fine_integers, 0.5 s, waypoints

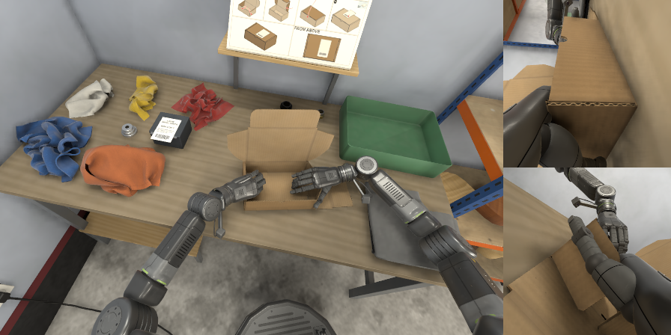R 571 -84 -8, 16 51 -85, -15 86 49, 0, tips 91 90 54, 22 106 124, 3 91 125, -13 87 121, -32 102 104. L 602 119 29, 72 -22 -66, 9 97 -22, 54, tips 15 -12 125, 21 -81 125, 4 -81 125, -12 -82 121, -27 -84 109. Base. Camera 211 214 734, 54 -14 -83, -16 -99 6
57074,-8450,-765,-1479,28415,7726,0,9076,8991,5357,2152,10606,12409,321,9079,12525,-1258,8710,12146,-3176,10178,10359,60237,11937,2946,-115,23110,-3056,5356,1495,-1245,12461,2119,-8090,12539,409,-8114,12525,-1228,-8202,12142,-2721,-8360,10929,0,0,0

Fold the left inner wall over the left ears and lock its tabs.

57303,-8283,-365,-1332,28491,7632,15,8700,8771,6611,2220,10752,12288,329,9035,12535,-1254,8723,12143,-3201,10308,10272,59931,11704,356,-162,22844,-3515,5369,1502,-1237,12461,2115,-8110,12540,413,-8121,12520,-1225,-8221,12144,-2722,-8364,10929,56,-19,-1
